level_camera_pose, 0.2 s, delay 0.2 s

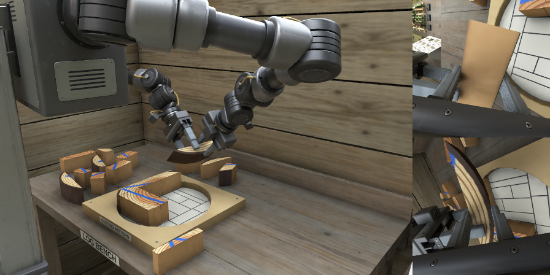R -10 349 1060, -45 70 55, 43 71 -55, 34. L -55 368 1071, 45 71 -55, -45 71 54, 62. Base. Camera 556, 0 29 96, 100 1 0
R497587515455570555543571445034 L486592518545571445455571554062 B500500500

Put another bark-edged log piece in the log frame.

R498587515455570555543571445024 L486592518545571445455571554076
